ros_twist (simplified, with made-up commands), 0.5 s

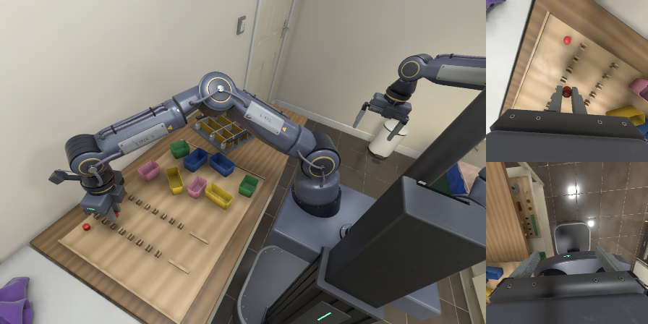R 304 52 284, 0 0 -100, 0 -100 0, 110. L -310 645 104, 0 1 -100, 92 39 0, 17. Base. Camera -503 248 695, 68 21 -70, 43 -89 15

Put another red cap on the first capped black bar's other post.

right_twist: {linear: {x: 0.001, y: 0.000, z: 0.000}, angular: {x: 0.00, y: 0.00, z: 0.00}}
right_gripper: {position: 0.110}
left_twist: {linear: {x: 0.243, y: 0.040, z: 0.000}, angular: {x: 0.00, y: 0.00, z: 0.00}}
left_gripper: {position: 0.000}
cmd_vel: {linear: {x: 0.000, y: 0.000}, angular: {z: 0.000}}
